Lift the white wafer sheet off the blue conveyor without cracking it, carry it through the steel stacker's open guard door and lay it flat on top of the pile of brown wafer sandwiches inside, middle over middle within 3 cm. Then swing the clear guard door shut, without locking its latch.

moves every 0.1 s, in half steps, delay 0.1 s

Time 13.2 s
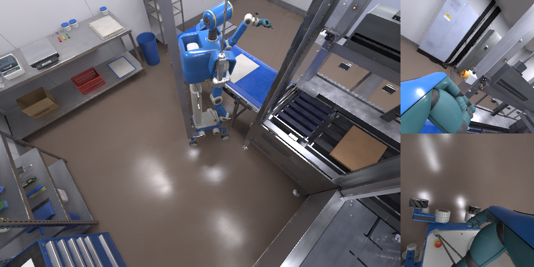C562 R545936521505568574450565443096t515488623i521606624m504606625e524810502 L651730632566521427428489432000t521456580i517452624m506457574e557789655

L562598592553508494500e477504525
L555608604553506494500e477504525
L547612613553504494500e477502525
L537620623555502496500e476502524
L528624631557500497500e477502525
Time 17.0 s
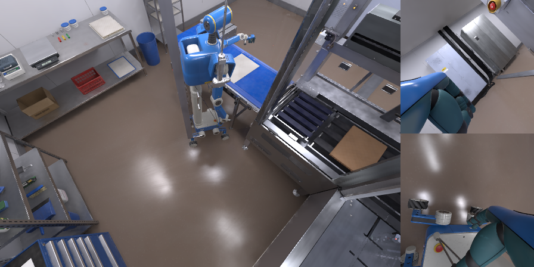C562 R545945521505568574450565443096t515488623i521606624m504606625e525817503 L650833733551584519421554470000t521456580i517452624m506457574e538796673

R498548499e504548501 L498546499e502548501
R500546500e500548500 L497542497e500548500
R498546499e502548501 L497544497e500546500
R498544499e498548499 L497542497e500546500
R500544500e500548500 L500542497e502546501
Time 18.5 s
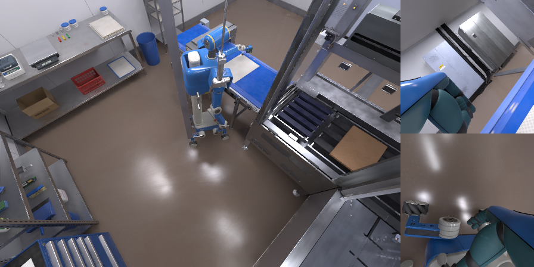C562 R545978521505568573450565443096t515488623i521606624m504606625e525851503 L650866733551584519421554470000t521456580i517452624m506457574e538830673

hold
hold
hold
hold
R498498499 L498522499
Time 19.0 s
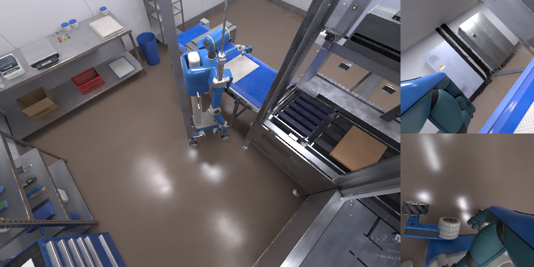C562 R545978521505568573450565443096t515488623i521606624m504606625e524852502 L650866733551584519421554470000t521456580i517452624m506457574e538832673

L496548499
L496566499
L496560499
L496550499
L496542499
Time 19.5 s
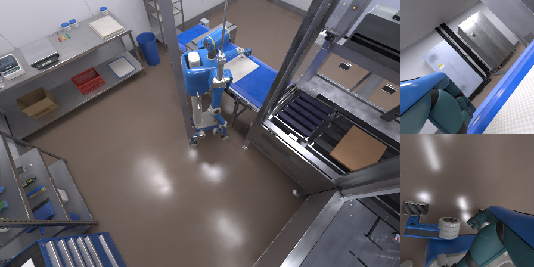C562 R545978521505568574450565443096t515488623i521606624m504606625e523852502 L650878734551584519422554470000t521456580i517452624m506457574e540831674

L498530499
L500520497
L500514497
L497516497
hold
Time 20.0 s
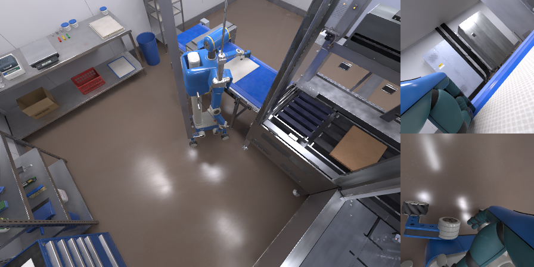C562 R545978520505567574450565443096t515488623i521606624m504606625e524852502 L650883734551583520422555470000t521456580i517452625m506457574e545829672

hold
hold
L498506499
L497498497
L494494495
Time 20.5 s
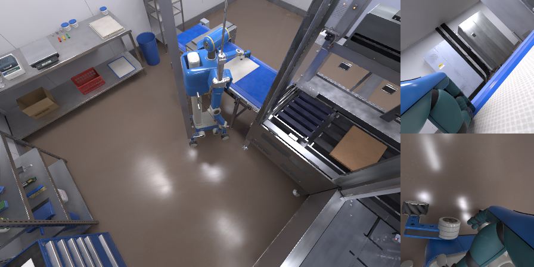C562 R545978520505567574450565443096t515488623i521606624m504606625e524852502 L649883734551584520422555470000t521456580i517452625m506457574e545829672

L489494488
L483494483
L478494480
L474494479i500502499
L472496477
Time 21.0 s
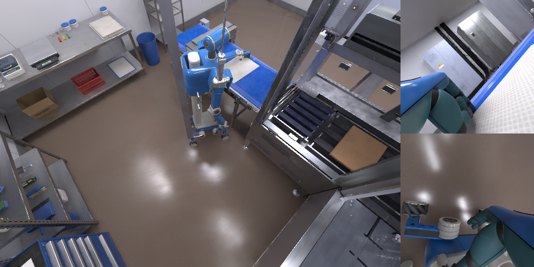C562 R545978521505568574450565443096t515488623i521606624m504606625e523852502 L647882731551584519421554470000t521456580i517452625m506457574e538833672

L462496474i500502499
L453496472
L443496469i500501500
L441496471
L441498468i500502499
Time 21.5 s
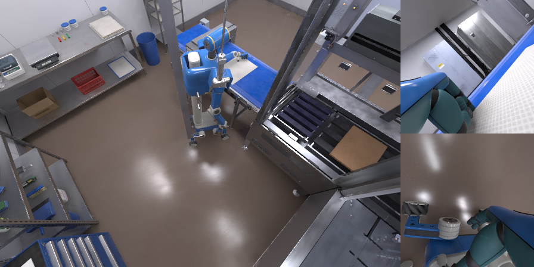C562 R545978521505568574450565443096t515488623i521606624m504606625e523852502 L637882725551584519421554470000t521456580i517452625m506457574e526840668

L444498468i500502499
L445498466
L444496468i500499500
L444496468i500499500
L444496468i500498501
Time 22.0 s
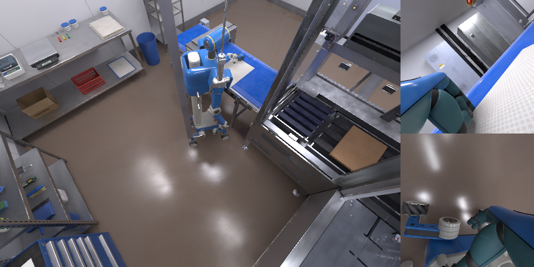C562 R545978521505568574450565443096t515488623i521606624m504606625e524852502 L624882718551584519421554470000t521456580i517451624m506457574e512846660

L448496466i499497501
L446498464499502502500i501504498
L449498464498502506500
L451496468497500507500i501505498
L465492477497500507500i499498501
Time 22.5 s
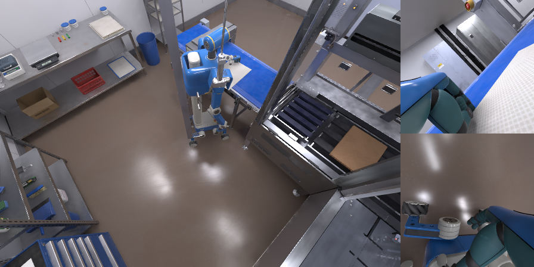C562 R545978521505568574450565443096t515488623i521606624m504606625e524852502 L612882710549585518420552470000t521456580i518452624m506457574e500849653

L477486487i500504499
L494468495i500502499
L500450500i500499501
L502416501i500499501e512502494
L497390497i500499501
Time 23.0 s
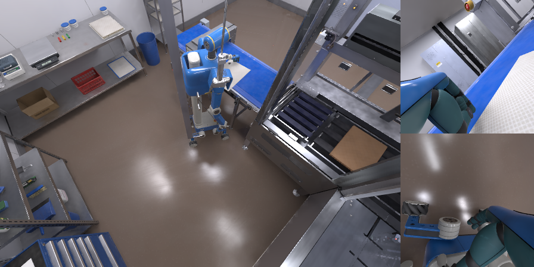C562 R545978521505568574450565443096t515488623i521606624m504606625e524852502 L608874708547587517419550469000t521456580i517451625m506457574e497850649

L495374493
L495380493
L495418496
hold
hold
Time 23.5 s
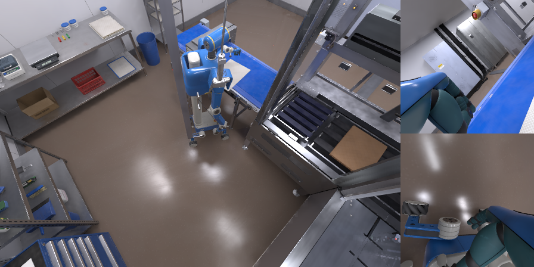C562 R545978521505568574450565443096t515488623i521606624m504606625e524852502 L607852707547587517419550469000t521456580i517452625m506457574e499849651

L500496500500500500500
hold
hold
L498498499 B498500500
B493499501
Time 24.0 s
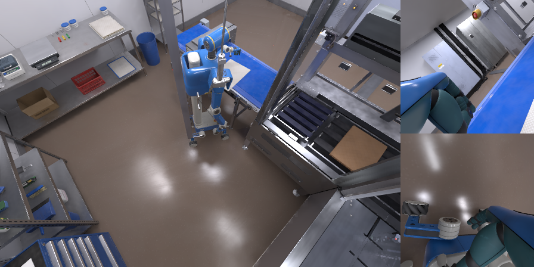C562 R545978521505568574450565443096t515488623i521606624m504606625e524852502 L608852707546587517419550469000t521456580i517452625m506457574e499849651

B484498503
R498498499 B475497505
B466496506
B458495507
B451494508
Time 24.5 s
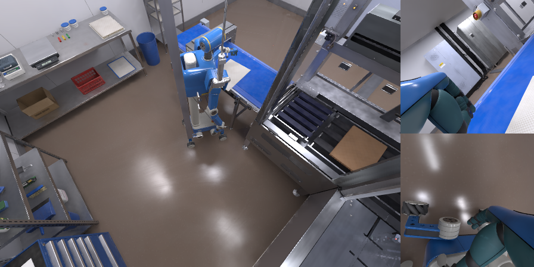C562 R535978517503568574451565442096t515488623i521606624m504606625e516852499 L595853705546587518419549468000t521456580i517452625m506457574e489849648

B445493510
B439492511
B434492512
B430491512
B427491513
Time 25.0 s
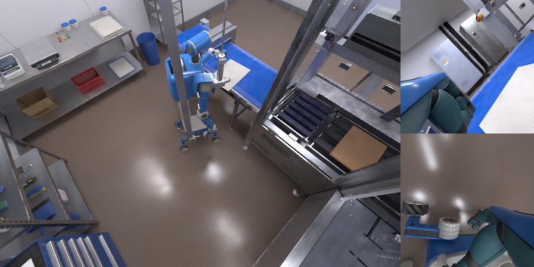C562 R509978508501568574453565441096t515488623i521606624m504606625e491852490 L561852697546587520420550465000t521456580i517452625m506457574e459849637

B426491513
B426491513
B426490513
B427491513
B429491512
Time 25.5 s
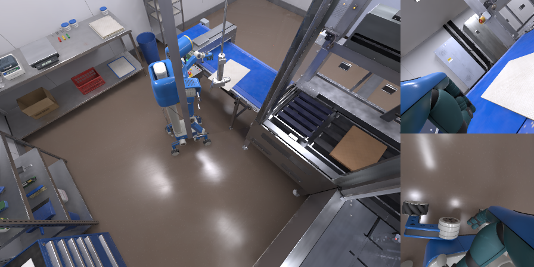C562 R475978495497568574456565438096t515488623i521606624m504606625e459852476 L519852687545587522422550462000t521456580i517452625m506457574e421849622

B433492511
B438492511
B445493510
B450494509
B457495508
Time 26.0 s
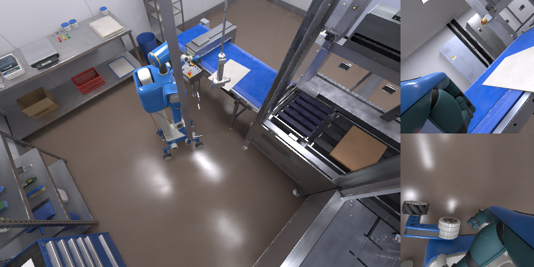C562 R446978482494568574458565437096t515488623i521606624m504606625e427852461 L481852675544587524424550458000t521456580i517452625m506457574e382849605

B465496506
B474497504
B482498503
B491499502
B502503507
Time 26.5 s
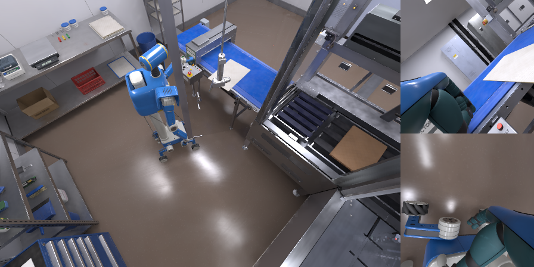C562 R435978477493567573459565436096t515488623i521606624m504606625e417852455 L468852670544587524425550457000t521456580i517452625m506457574e370849599

B514511521
B525520539
B534529554
B540535564
B541536566
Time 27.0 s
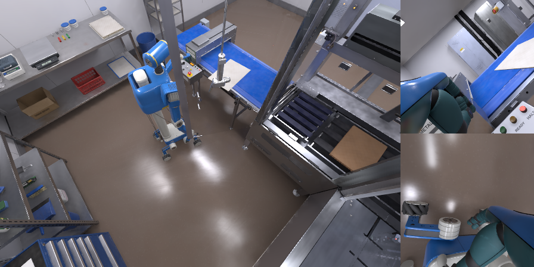C562 R447979495484567573467566432096t515488623i521606624m504606625e428852469 L456851690540587530430550449000t521456580i517452625m506457574e367849607

B539533562
B532527552
B522518536
B510508517
hold
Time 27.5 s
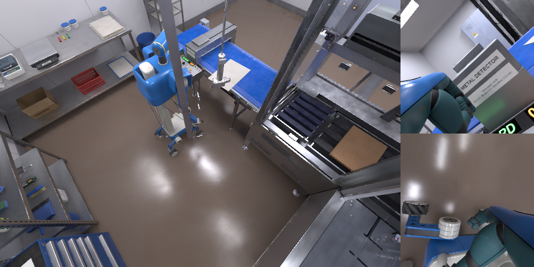C562 R458978527472568568480565426096t515488623i521606624m504606625e447852499 L432854722534587535440549436000t521456580i517452625m506457574e360849623

hold
hold
hold
hold
hold
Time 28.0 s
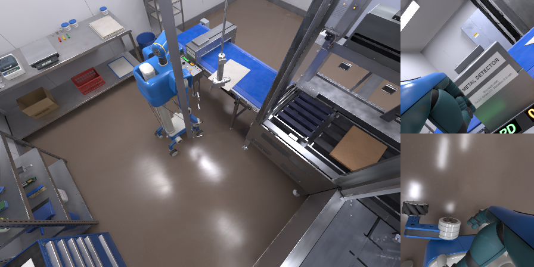C562 R459978526472568568480565427096t515488623i521606624m504606625e447852500 L433852720534587536440550437000t521456580i517452625m506457574e360849623

hold
hold
hold
hold
hold
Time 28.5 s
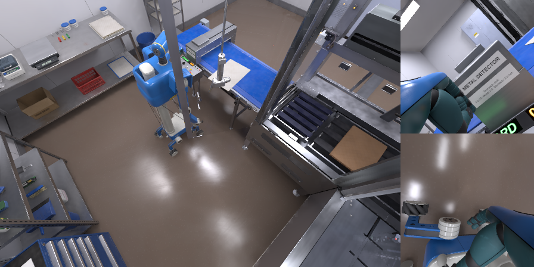C562 R458978526472568568480565427096t515488623i521606624m504606625e447852500 L432852720534587536441550437000t521456580i517452625m506457574e360849623

Li502493502m500503504
Lm500497508
Li502493502m499497509
Li502493502m499496509
Li501493502m500495509
Li501493502m500494509
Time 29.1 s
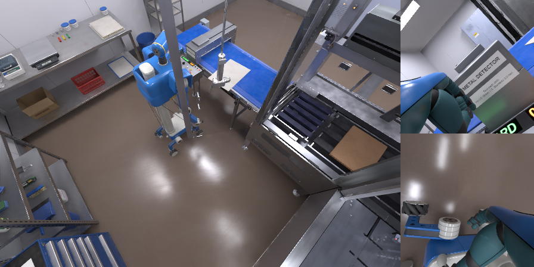C562 R458978526472568568480565427096t515488623i521606624m504606625e447852500 L432852720534587536441550437000t521456580i520447626m505455584e360849623

Li500493501m500494508
Li500493501m500497507
Li500493501m500499505
Li501493501m500499505
Li501493501m500499505
